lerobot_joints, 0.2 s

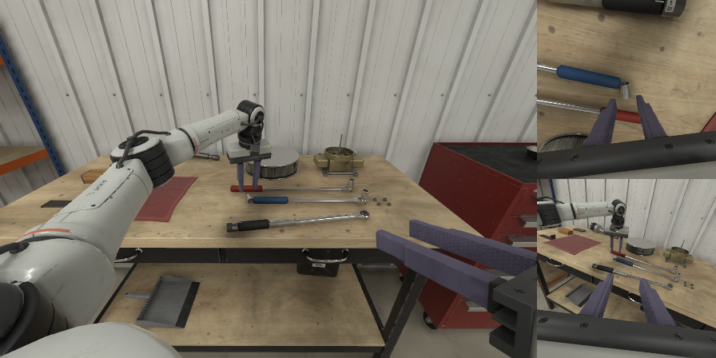R joints 55 21 -40 128 -122 67 17, 420 97 221, 37 87 -31, 92 -39 -1, 50. L joints 95 57 -84 53 -105 93 -119, 550 582 55, 8 19 -98, -92 39 0, 38. Torso joints 321. Camera 134 65 420, 63 63 -45, 71 -71 0
{"right_j1.pos": 54.8, "right_j2.pos": 20.6, "right_j3.pos": -40.3, "right_j4.pos": 128.3, "right_j5.pos": -122.1, "right_j6.pos": 67.2, "right_j7.pos": 16.6, "right_grip.pos": 39, "left_j1.pos": 94.5, "left_j2.pos": 56.8, "left_j3.pos": -84.3, "left_j4.pos": 52.6, "left_j5.pos": -104.6, "left_j6.pos": 93.5, "left_j7.pos": -118.6, "left_grip.pos": 30, "t1.pos": 320.9}

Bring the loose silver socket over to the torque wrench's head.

{"right_j1.pos": 54.8, "right_j2.pos": 20.7, "right_j3.pos": -40.3, "right_j4.pos": 128.3, "right_j5.pos": -122.1, "right_j6.pos": 67.2, "right_j7.pos": 16.6, "right_grip.pos": 39, "left_j1.pos": 91.7, "left_j2.pos": 57.2, "left_j3.pos": -84.4, "left_j4.pos": 52.5, "left_j5.pos": -104.2, "left_j6.pos": 90.3, "left_j7.pos": -119.3, "left_grip.pos": 30, "t1.pos": 320.9}
